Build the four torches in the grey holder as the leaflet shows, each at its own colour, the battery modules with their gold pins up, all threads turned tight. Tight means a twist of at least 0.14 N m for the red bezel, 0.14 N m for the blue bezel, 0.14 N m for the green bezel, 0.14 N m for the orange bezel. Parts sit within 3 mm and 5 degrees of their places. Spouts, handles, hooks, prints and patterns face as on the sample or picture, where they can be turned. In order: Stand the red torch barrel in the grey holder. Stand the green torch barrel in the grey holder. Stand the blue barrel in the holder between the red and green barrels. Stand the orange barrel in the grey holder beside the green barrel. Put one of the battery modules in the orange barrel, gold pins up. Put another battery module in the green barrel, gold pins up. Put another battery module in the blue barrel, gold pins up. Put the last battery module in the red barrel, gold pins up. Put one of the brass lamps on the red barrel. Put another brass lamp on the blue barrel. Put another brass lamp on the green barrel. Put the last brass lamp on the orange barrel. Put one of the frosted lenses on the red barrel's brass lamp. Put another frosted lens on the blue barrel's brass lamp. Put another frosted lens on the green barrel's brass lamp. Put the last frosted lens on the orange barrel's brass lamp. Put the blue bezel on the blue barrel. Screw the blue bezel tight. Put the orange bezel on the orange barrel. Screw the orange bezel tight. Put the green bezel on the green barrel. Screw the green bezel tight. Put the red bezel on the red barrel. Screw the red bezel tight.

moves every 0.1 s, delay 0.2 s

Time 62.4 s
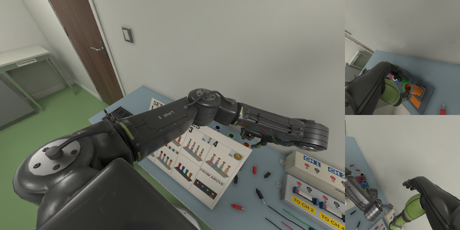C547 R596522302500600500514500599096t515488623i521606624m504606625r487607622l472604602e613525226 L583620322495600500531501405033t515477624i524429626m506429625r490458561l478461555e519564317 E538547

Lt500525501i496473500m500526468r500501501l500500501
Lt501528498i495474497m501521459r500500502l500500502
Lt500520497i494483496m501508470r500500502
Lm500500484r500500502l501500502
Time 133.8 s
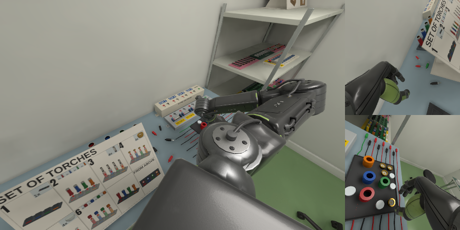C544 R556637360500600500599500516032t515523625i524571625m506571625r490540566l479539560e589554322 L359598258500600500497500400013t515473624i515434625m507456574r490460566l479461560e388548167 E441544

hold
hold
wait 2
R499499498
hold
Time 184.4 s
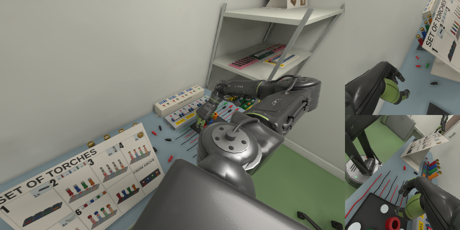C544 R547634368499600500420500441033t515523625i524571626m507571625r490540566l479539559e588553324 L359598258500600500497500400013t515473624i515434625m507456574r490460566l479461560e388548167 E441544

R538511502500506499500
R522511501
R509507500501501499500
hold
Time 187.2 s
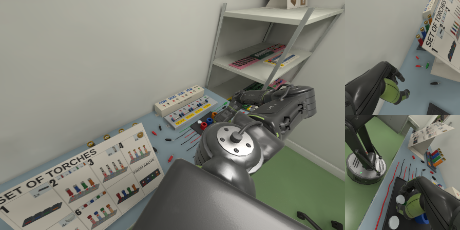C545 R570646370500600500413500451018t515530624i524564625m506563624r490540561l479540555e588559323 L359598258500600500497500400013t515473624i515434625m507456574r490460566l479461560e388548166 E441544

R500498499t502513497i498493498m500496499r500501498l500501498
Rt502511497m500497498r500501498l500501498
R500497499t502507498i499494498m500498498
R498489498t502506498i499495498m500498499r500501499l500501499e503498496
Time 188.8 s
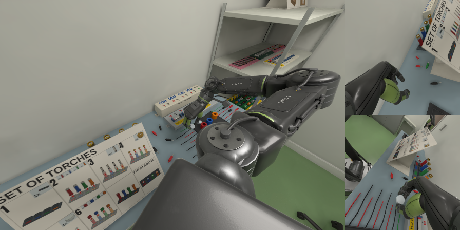C544 R521622358500600500412501453018t515530624i524564625m506562624r490543556l478542551e589546321 L359598258500600500497500400013t515473624i515434625m507456574r490460566l479461560e388548167 E441544

R444482491500502500500t502509498i499494498
R444483490500502500500t501507498i499495498m500498499
R444485488500502500500t501506498m500499499
R444485487i499494498
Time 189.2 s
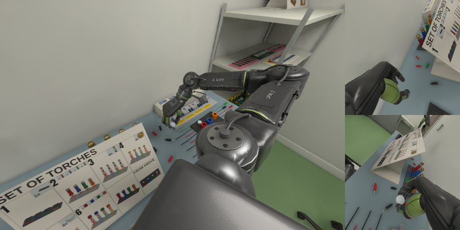C544 R496614355501600500411501454018t515529624i524564625m506562624r490543556l478542551e581548332 L359598258500600500497500400013t515473624i515434625m507456574r490460566l479461560e389548167 E441544

R445485486501502500500t501509498i499493498m500498499
R444484484t502513497i499491498m500496499
R445484482t502516495i498490497m500494498
R447484481500499501500
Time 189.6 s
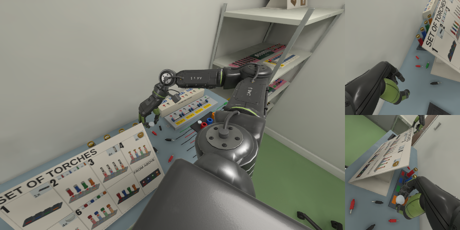C545 R470608349501600500410501456019t515529624i524564625m506562624r490543556l478542551e566552345 L359598258500600500497500400013t515473624i515434625m507456574r490460566l479461560e389548166 E441544

R447484480500498501500t502513496m500496498
R446485479501498500500t502512497i499491497m500496499e442505515
R446487479501498500500t502511497m500497499e442500511
R445491480500497501500
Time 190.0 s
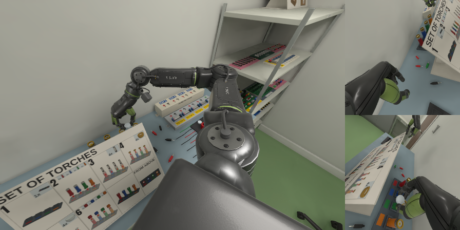C545 R446602341500600500411500455018t515530624i524564625m506562624r490543556l478542551e545558355 L359598258500600500497500400013t515473624i515434625m507456574r490460566l479461560e389548166 E441544

R445497482500497501500i498492498
R445507487
R448521494t501510498
R457533500
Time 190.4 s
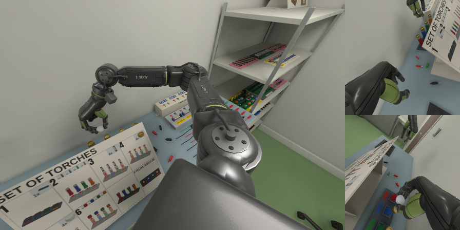C544 R421598333500600500413500451018t515529624i524564625m506562624r490543556l478542551e518557358 L360597258500600500497500400013t515473624i515434625m507456574r490460566l479461560e389547166 E441544

R469537503i499492498m500498499
R483533504t502509498i499494498
R495524503t502508498i499495498
R501513501t502507498m501499499
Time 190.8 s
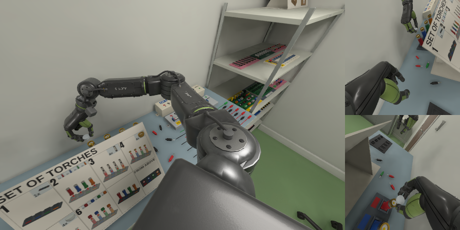C545 R404612333501600500413501451018t515529624i524563625m506562624r490543556l478542551e500563354 L360597258500600500497500400013t515473624i515434625m507456574r490460566l479461560e390547166 E441544

Ri499494498m501499500
Rt501508498i499493498m500498500
Rt501512497i498492498m500496499
R501499500i498491498
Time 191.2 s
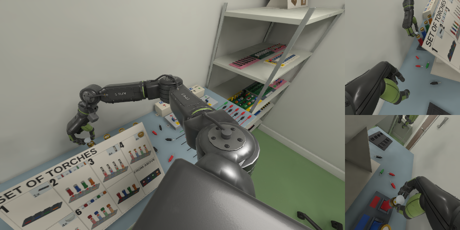C545 R403617333500600500413500451019t515529624i524564625m506563624r490543556l478542551e498566353 L360597258500600500497500400013t515473624i515434625m507456574r490460566l479461560e389547166 E441544

hold
R502499500t502511497i499492497
Rt502510498i499494498m500497499
R502499500t502508498m500498499
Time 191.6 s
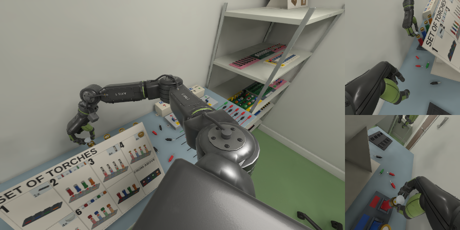C545 R403617334500600500413500451018t515529624i524563625m506562624r490543556l478542551e498566353 L360597258500600500497500400013t515473624i515434625m507456574r490460566l479461560e390547166 E441544

Rt501508498
hold
hold
R501503499i499493498
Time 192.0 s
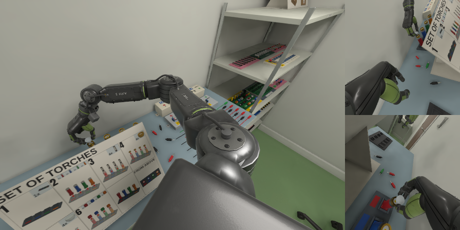C544 R403617334500600500413500451019t515529624i524564625m506562624r490543556l478542551e499566353 L360597258500600500497500400013t515473624i515434625m507456574r490460566l479461560e390547166 E441544

R501508499
R501509499
R500507499
hold
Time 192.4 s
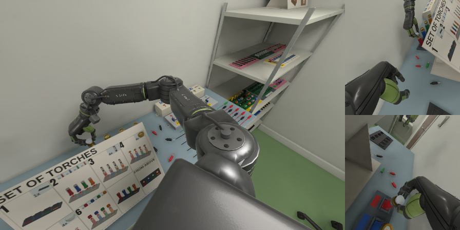C544 R403620334500600500413500451019t515529624i524563625m506562624r490543556l478542551e499567353 L360597258500600500497500400013t515473624i515434625m507456574r490460566l479461560e390547166 E441544

hold
R501499500
hold
Rt501507499i499495499
Rt500502500i500498500m500499500
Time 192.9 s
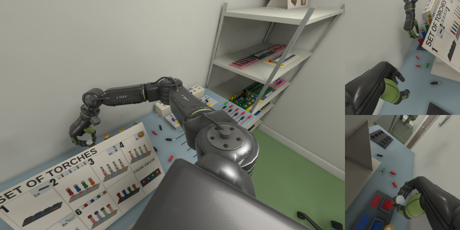C544 R403621334500600500413500451019t515529624i524563625m506562624r490543556l478542551e498568353 L360597258500600500497500400013t515473624i515434625m507456574r490460566l479461560e390547166 E441544

Rt500499500i500501500m500501500
Rt500497500i500503500m500503500
R502498500t500495500i500505500m500506500
R503489500t500495500i500506500m500506501r500500503l501498502
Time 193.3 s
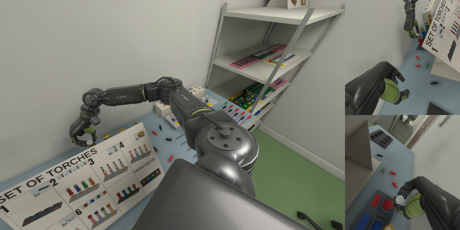C544 R403621334500600500413500451021t515527625i524565626m506563624r490543556l478542551e498568353 L360597258500600500497500400013t515473624i515434625m507456574r490460566l479461560e390547166 E441544

R506480501t500497500m500505501r500499504l501497503
R521479505500499500500t500499500r500498507l500498505
R538483510500497500500i499500500
R550490515499496500500r500501503l500500502
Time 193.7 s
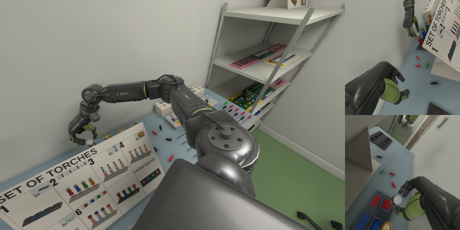C545 R405616334500600500413500451033t515522625i524571625m506570625r490542560l479539554e500566354 L360597258500600500497500400013t515473624i515434625m507456574r490460566l479461560e390547166 E441544

R557497517499496500500r500500502l501500502
R559502518500497500500r500500502
R558503517500497500500l501500502
R558505515r500499501
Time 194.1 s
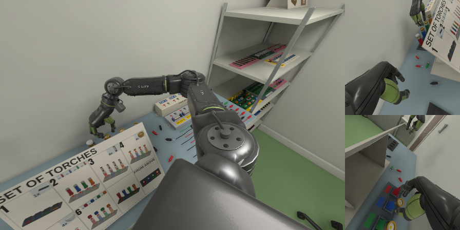C545 R427613341499600500415500447033t515522625i523570625m506570625r490541564l478539557e519564358 L360597258500600500497500400013t515473624i515434625m507456574r490460566l479461560e389547166 E441544

R559506515499498499500l500500501
R558506515l500500501
R557506514
R558507513500499500500
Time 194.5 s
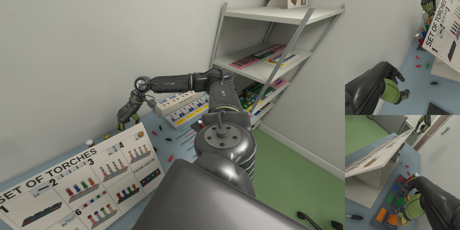C545 R453616348500600500417500444033t515522625i523570625m506570625r490540566l479539559e543561355 L359597258500600500497500400013t515473624i515434625m507456574r490460566l479461560e389547166 E441544

R558508513
R557509513
R557509513499499500500
R558509513
